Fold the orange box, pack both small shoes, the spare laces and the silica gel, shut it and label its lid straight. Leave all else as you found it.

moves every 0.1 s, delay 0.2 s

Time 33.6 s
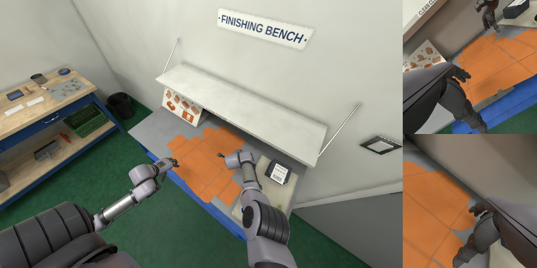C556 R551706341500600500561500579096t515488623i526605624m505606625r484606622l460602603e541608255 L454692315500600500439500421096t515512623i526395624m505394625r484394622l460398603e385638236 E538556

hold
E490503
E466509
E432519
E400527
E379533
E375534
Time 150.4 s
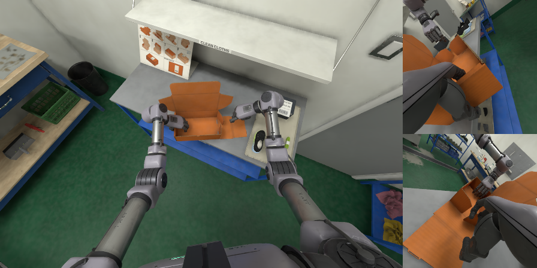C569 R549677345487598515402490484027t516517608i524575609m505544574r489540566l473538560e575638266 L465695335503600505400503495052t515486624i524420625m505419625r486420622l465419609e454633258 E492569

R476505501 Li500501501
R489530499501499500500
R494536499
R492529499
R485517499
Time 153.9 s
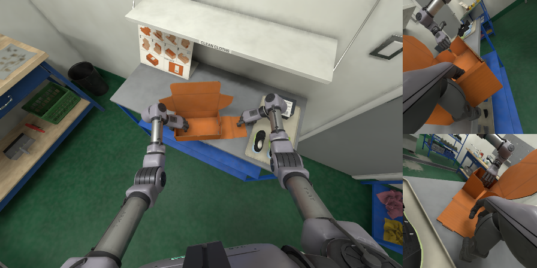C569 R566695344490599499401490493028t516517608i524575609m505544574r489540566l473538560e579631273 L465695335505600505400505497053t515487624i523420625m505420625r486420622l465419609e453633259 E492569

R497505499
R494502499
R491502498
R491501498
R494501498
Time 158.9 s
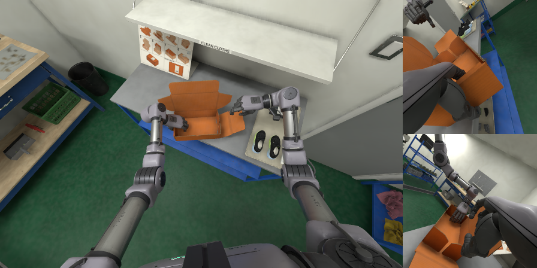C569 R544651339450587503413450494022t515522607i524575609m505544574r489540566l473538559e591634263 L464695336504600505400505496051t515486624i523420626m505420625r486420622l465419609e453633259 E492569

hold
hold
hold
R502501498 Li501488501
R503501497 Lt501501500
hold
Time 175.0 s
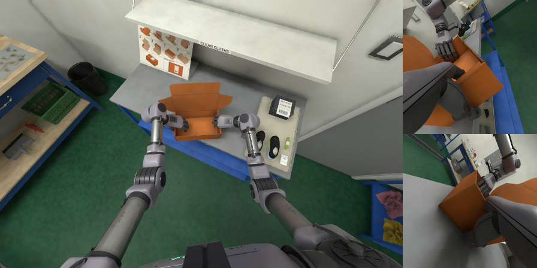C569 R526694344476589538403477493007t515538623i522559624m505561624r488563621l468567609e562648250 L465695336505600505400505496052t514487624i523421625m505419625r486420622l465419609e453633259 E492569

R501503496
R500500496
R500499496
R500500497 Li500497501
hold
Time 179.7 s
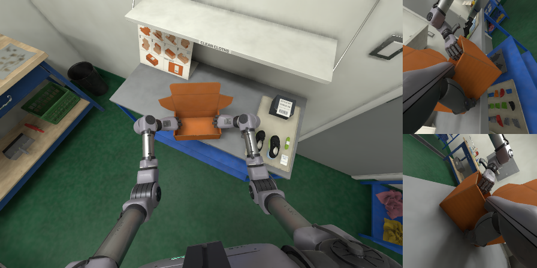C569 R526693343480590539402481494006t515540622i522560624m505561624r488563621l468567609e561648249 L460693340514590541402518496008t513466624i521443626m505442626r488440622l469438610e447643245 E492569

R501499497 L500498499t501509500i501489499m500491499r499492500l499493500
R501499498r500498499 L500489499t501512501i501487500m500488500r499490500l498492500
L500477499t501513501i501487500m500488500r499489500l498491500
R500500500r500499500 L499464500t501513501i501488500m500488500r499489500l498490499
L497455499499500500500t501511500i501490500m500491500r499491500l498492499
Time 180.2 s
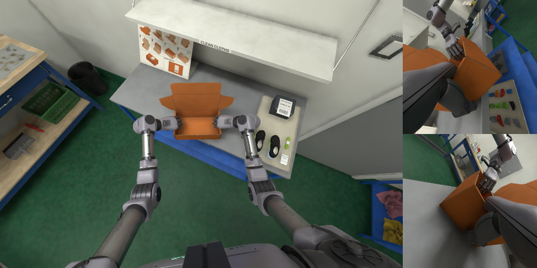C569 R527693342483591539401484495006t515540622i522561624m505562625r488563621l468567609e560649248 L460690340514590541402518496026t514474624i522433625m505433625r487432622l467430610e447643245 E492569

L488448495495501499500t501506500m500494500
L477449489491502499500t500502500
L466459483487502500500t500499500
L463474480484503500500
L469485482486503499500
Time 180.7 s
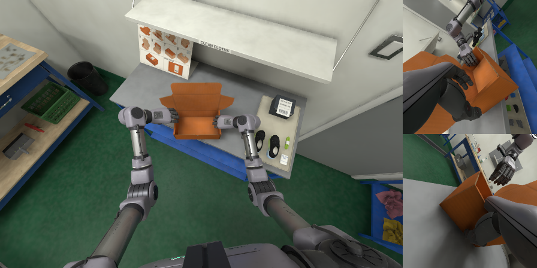C569 R527693342484590540401484495006t515540622i522561624m505562625r488563622l468567609e560649248 L455666337515592535402518496053t515488625i524420626m505420626r486420622l465420609e443642247 E492569

L477490488490502499500
L487495493494501500500
hold
hold
L500501500
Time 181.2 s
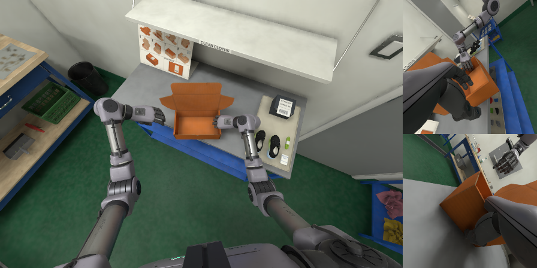C569 R527693342483590540401484495006t515540622i522561624m505562625r488563622l468567609e560649248 L441657328517597515402517496053t515487625i524420626m505420626r486420622l465420609e429637250 E492569

hold
hold
R499500501
R498500502
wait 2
Rr500498499
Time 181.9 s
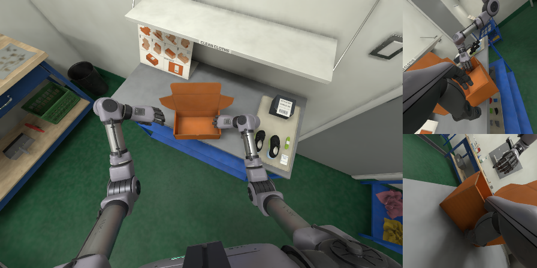C569 R526693343484590539401484495006t515540622i522561624m505562625r488563622l468567609e560649248 L441657328517598515402517496052t515487625i524420626m505420626r486420622l465420609e428637250 E492569

hold
R503500499
R512500496500502500500r500499500
R522500492500504500500
R532500488501505500500
R537500486501506500500
R540500485500506500500
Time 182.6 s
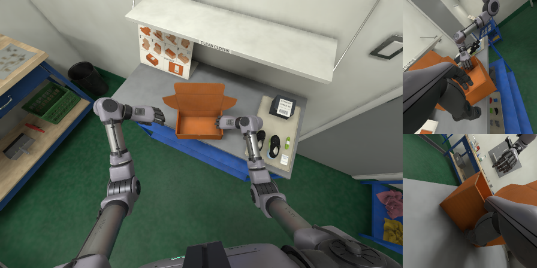C569 R532692341485590540401484498006t515540622i522561624m505561625r488562622l468567609e564650245 L441657328517598515402517496052t515487625i524420626m505420626r486420622l465420609e428637250 E492569

R539501485500506500500
R538501486500506500500
R534500487500505500500
R525500490500504500500
R517500494500503500500
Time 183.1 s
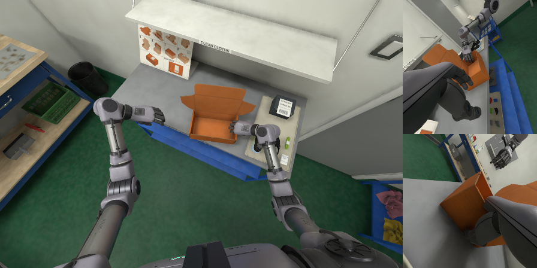C569 R553693333490590542402485510006t515540622i522561624m505561625r488562622l468567609e585649233 L441657328517597515402517496052t515487625i524420626m505420626r486420622l465420609e428637250 E492569

R508500497
hold
Rt500508497
hold
hold
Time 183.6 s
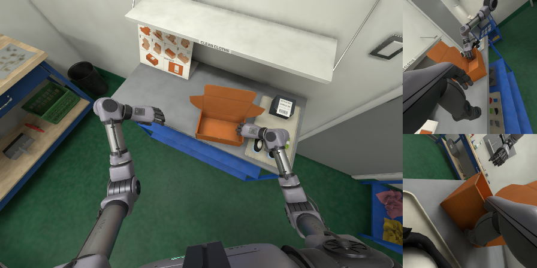C569 R561692330492590542402485514006t515540622i522561624m505561625r488562622l468567609e593646229 L441657328517598515402517496052t515487625i524420626m505420626r486420622l465420609e428637250 E492569

R502500501 B499501501
R505500502 B498502503
R506500502500501500500 B497503504
R508500503 B495505505
R510500504501501500500 B494506506
R512500504501502500500 B493507508
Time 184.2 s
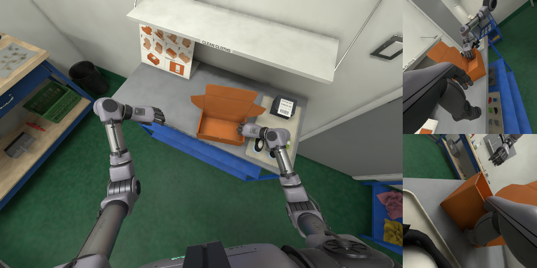C569 R563693331492591542402485515006t515540622i522561624m505561625r488562622l468567609e594646230 L441657328517597515402517496052t515487625i524420626m505420626r486420622l465420609e428637250 E492569

R515500505500502500500 B492507509
R516500506500502500500 B491508510
R518500506500502500500 B491509511
R519500506500502500500 B490510511
R520500506500503500500 B489511512
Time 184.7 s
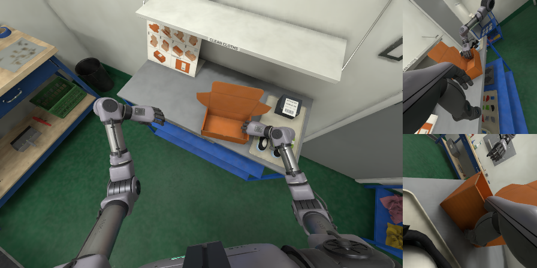C569 R570692334493590542403484518006t515540622i522561624m505561625r488562622l468567609e599643232 L441657328517597515402517496052t515487625i524420626m505420626r486420622l465420609e428637250 E492569

R521500506500503500500 B489511513
R521500506501502500500 B489511513
R522499507501502500500 B488511513
R521500506500503500500 B488511513
R521500505500503500500 B489511513
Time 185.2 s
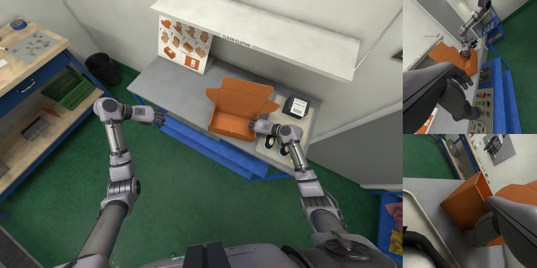C569 R581693337495590543404484522006t515540622i522561624m505561625r488562622l468567609e606639235 L441657328517597515402517496052t515487625i524420626m505420626r486420622l465420609e428637250 E492569

R521500505500503500500 B489511512
R521500506 B489510512
R520500504501502500500 B490510512
R518499504500502500500 B491509511
R517500504500502499500 B491509510
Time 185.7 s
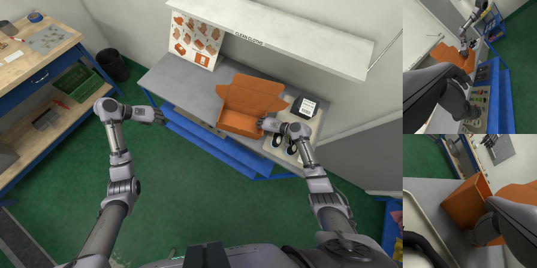C569 R593693340497590542405484527006t515540622i522561624m505561625r488562622l468567609e610634238 L441657328517597515402517496052t515487625i524420626m505420626r486420622l465420609e428637250 E492569

R515500503501502499500 B492508509
R513500502501502500500 B493507508
R511500503 B494505507
R509500503500501500500 B495504506
R507500501 B496504504
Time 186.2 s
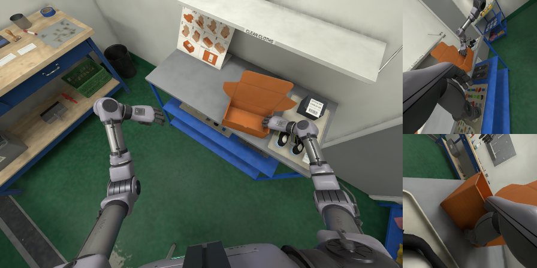C569 R602693342499590543406484530006t515540622i522561624m505561625r488562622l468567609e613631240 L441657328517597515402517496052t515487625i524420626m505420626r486420622l465420609e428637250 E492569

R505499501 B498503502
hold
hold
hold
hold
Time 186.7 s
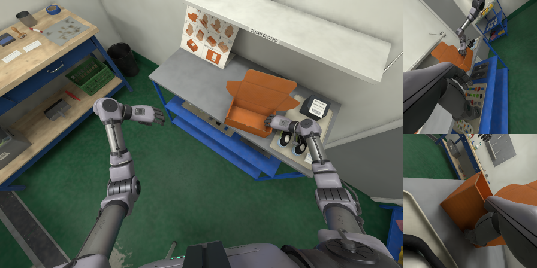C569 R605693343499590543406484531006t515540622i522561624m505561625r488562622l468567609e614630241 L441657328516598515402517496052t515487625i524420626m505420626r486420622l465420609e428637250 E492569

Rt500507498
Rt500504499i500498500m500499500
Rt500500499i500501500m500501500r500501500
Rt500499500l500501500
Rr500501500
Rt500499500i500501500m500501500r500501500l500502500
Rt500499500i500502500m500502500r500502500l499502500
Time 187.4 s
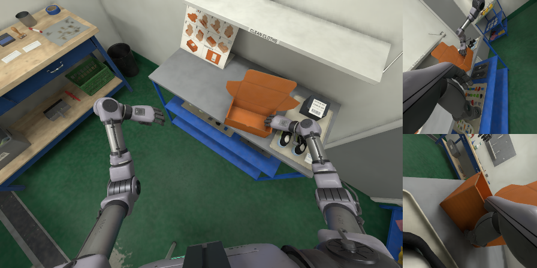C569 R605692343499590543406484531008t515539622i522562624m505562625r488563622l468568609e614630241 L441657328517598515402517496052t515487625i524420626m505420626r486420622l465420609e428637250 E492569

Rt500493500i501505500m500505500r500505500l499505500
Rt500487501i501510500m500509500r499508500l498508500
Rt500483502i501513501m500511501r499510500l498511500
Rt500483502i501514501m500512501r499511500l498511500
Rt500485501i501513501m500512500r499511500l498511500
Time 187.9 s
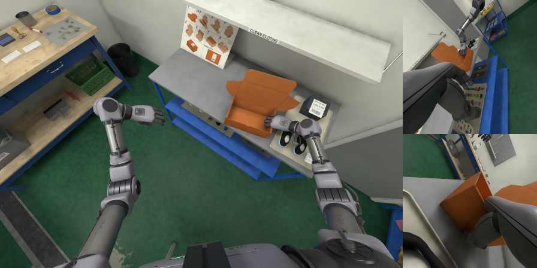C569 R605692343499590543406484531025t515530623i523570624m505569625r487570622l466575609e614630241 L441657328517598515402517496052t515487625i524420626m505420626r486420622l465420609e428637250 E492569

Rt500486500i501512500m500512500r499511500l498509500
Ri501507500m500507500r499508500
Ri500502500l500501500
Rm500501500
Rl500498501
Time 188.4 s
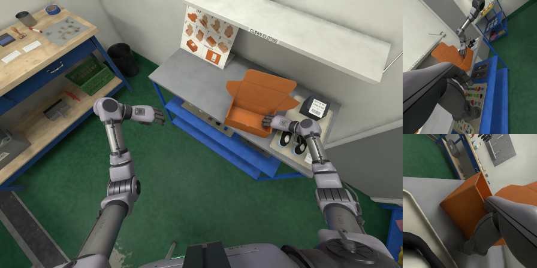C569 R605692343499590543406484531062t515509624i524587625m505585625r486585622l463590609e614630241 L441657328517598515402517496052t515487625i524420626m505420626r486420622l465420609e428637250 E492569

hold
Rl500499500
R500499500l500501499
hold
R500494500l500502499
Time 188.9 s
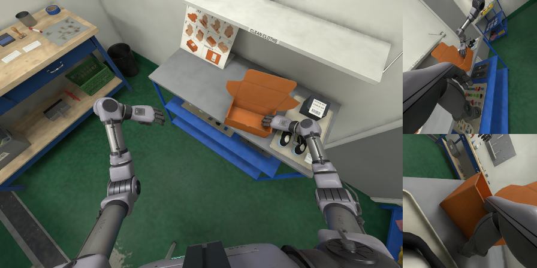C569 R605692343499590543406484531064t515507624i524586626m505586625r486586622l464586610e614630241 L441657328517598515402517496052t515487625i524420626m505420626r486420622l465420609e428637250 E492569

R500486500
R500475500
R500465500
R503457498499507502500
R505455496497517506500
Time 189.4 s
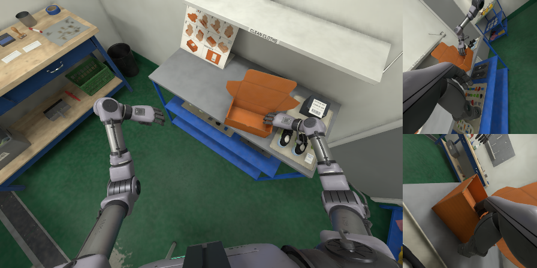C569 R605684343499590543406484531064t515507624i524586626m505586625r486586622l464584611e617628239 L441657328517598515402517496052t515487625i524420626m505420626r486420622l465420609e428637250 E492569

R505465493495525508500
R505482492495530510500
R505494491495533511500
R506497491495533511500
R507496492496533511500
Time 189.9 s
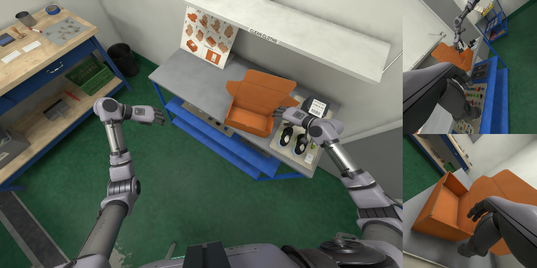C569 R608667340504594535429478567064t515507624i524586626m505586625r486586622l464584611e631614229 L441657328517597515402517496052t515487625i524420626m505420626r486420622l465420609e428637250 E492569

R507496492496534512500
R508496491495537512500
R510497490494540512500
R510497490494542513500
R511499490496544513500
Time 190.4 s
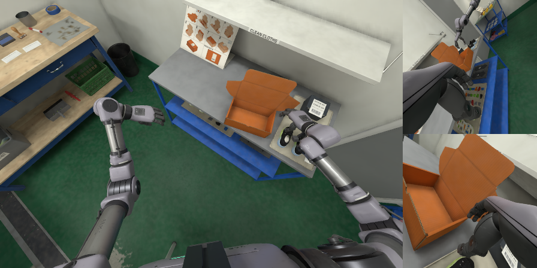C569 R612665334502597523491477597064t515507624i524586626m505586625r486586622l464584611e631615220 L441657328517597515402517496052t515487625i524420626m505420626r486420622l465420609e428637250 E492569

R511502490500546510500
R510507490504546507500
R509510491506546505500
R509511492506546504500
R508510493505546504500
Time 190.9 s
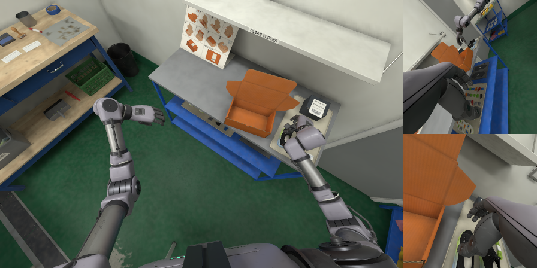C569 R618665329501597523570483570064t515507624i524586626m505586625r486586622l464584611e618631219 L441657328516598515402517496052t515487625i524420626m505420626r486420622l465420609e428637250 E492569

R508511493506546504500
R507511494506545504500
R507511494505543504500
R506509495505538504500
R505508496504533503500
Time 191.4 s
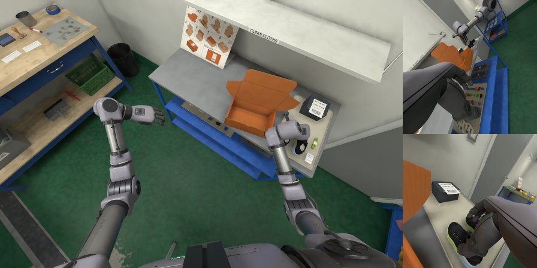C569 R623670325516594529599486491064t515507624i524586626m505586625r486586622l464584611e593646232 L441657328516598515402517496052t515487625i524420626m505420626r486420622l465420609e428637250 E492569

R504506496503526503500
R503504497502518502500
R502502498500510501500
R500501500
hold
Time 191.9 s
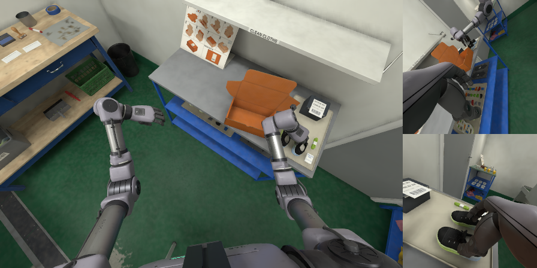C569 R626673323525593525583493445064t515507624i524586626m505586625r486586622l464584611e586645244 L441657328516598515402517496052t515487625i524420626m505420626r486420622l465420609e428637250 E492569

hold
R500510500
R500520500
R500527499
R500530500
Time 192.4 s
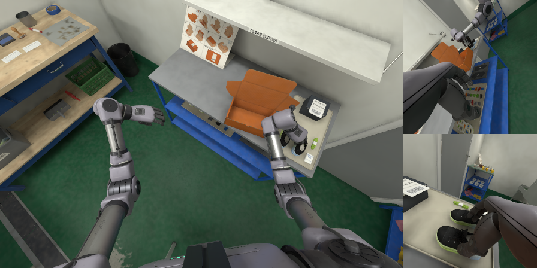C569 R626678323525594524582493444064t515507624i524586626m505586625r486586622l464584611e585646245 L441657328516598515402517496052t515487625i524420626m505420626r486420622l465420609e428637250 E492569

R500526500
R500518500
R500509500
hold
hold
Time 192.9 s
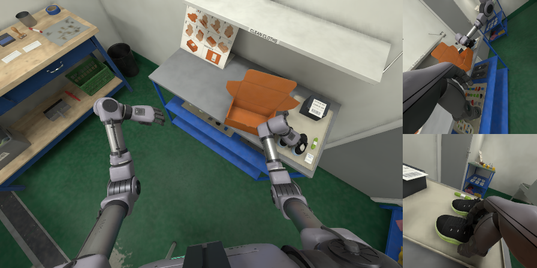C569 R626689323525594524582493444064t515507624i524586626m505586625r486586622l464584611e582647245 L441657328516598515402517496052t515487625i524420626m505420626r486420622l465420609e428637250 E492569

R500500500t500502500i500499500m500498500r500498500l499503499
Rt500505500i500496500m500495500r500495500l500500499
Rm500495500l500500499
Rt500505500i500496500m500495500r500495500l500501499
Rt500504500i500495500m500495500r500495500l499503498
Rt500504500m500495500r500495500l499503498
Rt500504500i500495500m500495500r500495500l498507498
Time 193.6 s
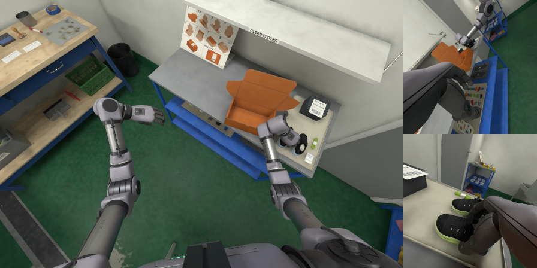C569 R626689323525594524582493444055t515512624i524583626m505581625r486581622l465580611e582647245 L441657328517598515402517496052t515487625i524420626m505420626r486420622l465420609e428637250 E492569

Rt500504500i500495500m500495500r500495500l498508498
Rt500499500i499494500m500500499r500495500
Ri499494500m500501500r500501500
Ri499494500
Ri499494500
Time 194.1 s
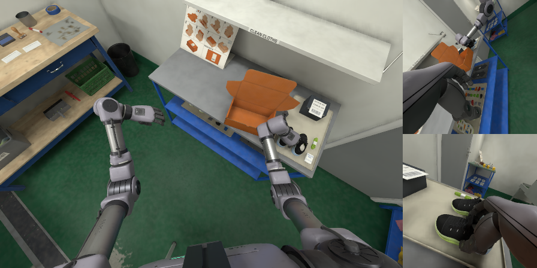C569 R626689323525594524582493444046t515514625i523575626m505576626r487575622l464587610e582647245 L441657328517598515402517496052t515487625i524420626m505420626r486420622l465420609e428637250 E492569

Ri500497500
Rt501508499i500496499m500497499r500499500
Rt501516498i500494498m500496499r500498500
Rt501521496i499491497m500494498r500497499l500499500
Rt501519497i499490497r500497499
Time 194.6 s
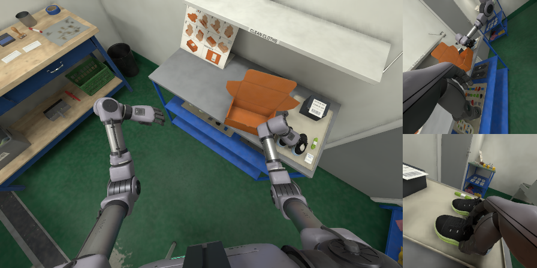C569 R626689323525594524582493444045t515513624i522569626m505577626r487577622l463588609e582647245 L441657328517598515402517496052t515487625i524420626m505420626r486420622l465420609e428637250 E492569

Rt501518497i499488497m500494499
R500499500
R499494499t501514498i499490498
R499486498500499500500
R499474498500496501500
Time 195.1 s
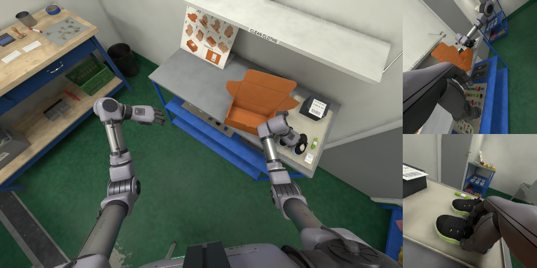C569 R626689323525594525582493444038t515518624i522568625m505574625r487575621l464584611e582647245 L441657328517598515402517496052t515487625i524420626m505420626r486420622l465420609e428637250 E492569

R499465500500491502500t502516497i499490498m500495499
R498460505500480504500t502518497i499489498r500498500
R496462509500469506500i499489497m500494499
R491468511501463505500t502519496i499488497
R484477513501462503500t502519496m500493499r500498500
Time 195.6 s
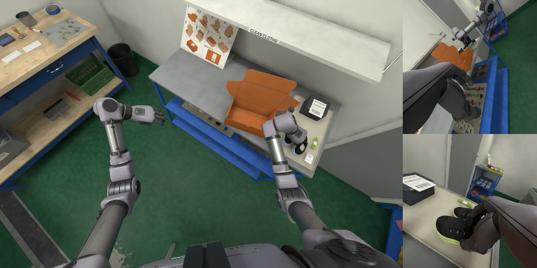C569 R625674323517594528591496458037t515518624i522567626m505573625r487574621l464584611e589646240 L441657328517597515402517496052t515487625i524420626m505420626r486420622l465420609e428637250 E492569

R475486514501462500500
R469494515503462498500
R467498514503463497500
R465499515503462497500
R464500519505463496500
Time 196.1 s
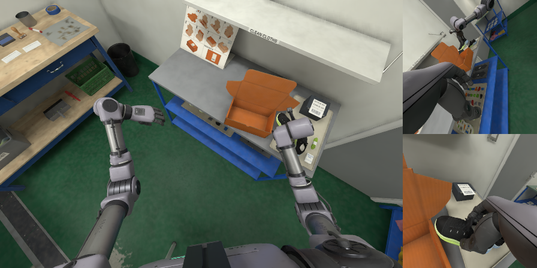C569 R613663331492594532596499528036t515519624i522567626m505573625r487574621l464584611e601642229 L441657328517598515402517496052t515487625i524420626m505420626r486420622l465420609e428637250 E492569

R461501523507464495500
R459505530511471493500
R462511536515481492500
R469525535513487493500
R481538527509493496500
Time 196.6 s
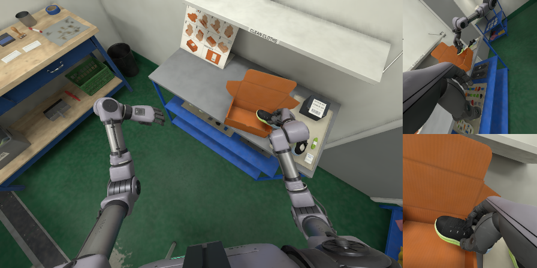C569 R593663342481593533558484580036t515519624i522566626m505572625r487573621l464584610e595646228 L441657328517598515402517496052t515487625i524420626m505420626r486420622l465420609e428637250 E492569

R492544517505497498500
R498541507
R500534502
R500523501
R500513500
